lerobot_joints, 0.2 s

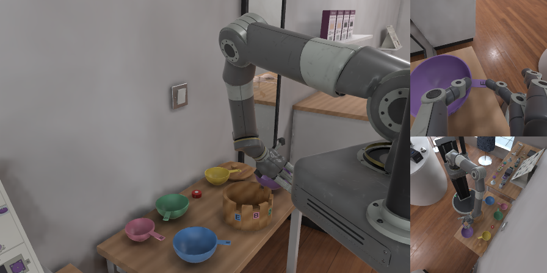R joints -19 72 -25 93 -51 33 -144, 612 -196 83, 4 -68 -73, -100 -9 2, 29, tips 0 -27 175, 30 99 174, 0 25 177, -30 99 174. Torso joints 951. Base. Camera -271 518 678, 86 -37 -35, -40 -92 -2
{"j1.pos": -19.3, "j2.pos": 72.5, "j3.pos": -25.2, "j4.pos": 92.8, "j5.pos": -50.8, "j6.pos": 33.1, "j7.pos": -144.3, "grip.pos": 19, "thumb_x.pos": 0.0, "thumb_y.pos": -27.5, "thumb_z.pos": 175.4, "index_x.pos": 30.3, "index_y.pos": 99.2, "index_z.pos": 174.4, "middle_x.pos": 0.0, "middle_y.pos": 24.8, "middle_z.pos": 177.2, "ring_x.pos": -30.3, "ring_y.pos": 99.2, "ring_z.pos": 174.4, "t1.pos": 950.9, "forward.pos": 0.0, "left.pos": 0.0, "turn_left.pos": 0.0}

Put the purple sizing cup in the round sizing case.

{"j1.pos": -19.6, "j2.pos": 71.0, "j3.pos": -25.4, "j4.pos": 94.0, "j5.pos": -51.0, "j6.pos": 33.3, "j7.pos": -144.5, "grip.pos": 9, "thumb_x.pos": 0.0, "thumb_y.pos": -7.9, "thumb_z.pos": 168.6, "index_x.pos": 30.3, "index_y.pos": 95.8, "index_z.pos": 176.2, "middle_x.pos": 0.0, "middle_y.pos": -4.9, "middle_z.pos": 165.4, "ring_x.pos": -30.3, "ring_y.pos": 95.8, "ring_z.pos": 176.2, "t1.pos": 951.0, "forward.pos": 0.1, "left.pos": 0.0, "turn_left.pos": 0.0}
